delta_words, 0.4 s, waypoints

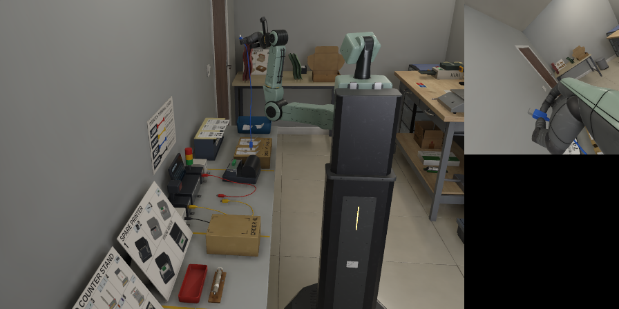R 37 306 2107, -90 26 34, 36 0 93, 4, tips 23 39 128, 25 69 130, 8 54 75, -14 52 67. Base. Camera 1059, -1 40 92, 100 3 0

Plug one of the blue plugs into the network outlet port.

R near 1 tipaway 0 close 3t502509496i502491495m500500500r500500500 B504500500
